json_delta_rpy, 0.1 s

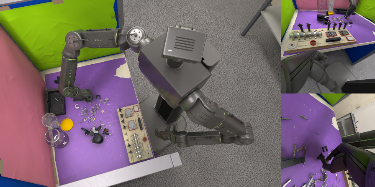R 385 -288 47, 13 37 -92, -99 5 -12, 0, tips 12 31 105, 13 49 105, 5 37 58, -8 34 51, -18 33 46. L 120 126 41, -48 -49 -73, -88 30 38, 81, tips 13 10 103, 18 -89 104, 3 -90 105, -11 -90 102, -24 -88 86. Base. Camera 457 249 1385, -25 -26 -93, -79 61 4

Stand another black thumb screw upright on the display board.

{"right": {"position": {"x": -2.4, "y": 20.6, "z": 0.9}, "rotation": {"roll": -2.0, "pitch": 3.3, "yaw": -6.7}}}
